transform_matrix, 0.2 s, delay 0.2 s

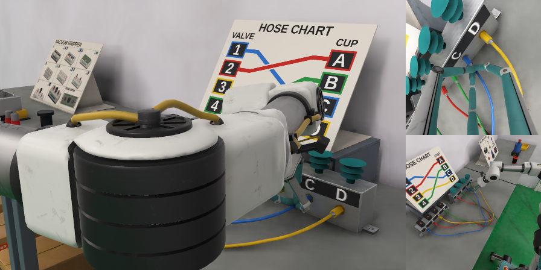R 657 -401 863, 65 9 -75, -75 -10 -66, 0, tips 0 0 194, 5 4 200, -7 1 200. Base. Camera -21 -803 1230, 69 67 -29, 70 -71 1
matrix: 0.128 -0.747 0.652 0.657 -0.992 -0.095 0.086 -0.401 -0.002 -0.658 -0.753 0.863; gripper: 0.000; thumb: 0.000 0.000 0.194; index: 0.005 0.004 0.200; middle: -0.007 0.001 0.200
base: 0.000 0.000 0.000

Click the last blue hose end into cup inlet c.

matrix: 0.128 -0.748 0.651 0.656 -0.992 -0.095 0.086 -0.401 -0.003 -0.656 -0.754 0.862; gripper: 0.019; thumb: 0.000 -0.018 0.200; index: 0.015 0.009 0.199; middle: -0.015 0.009 0.199
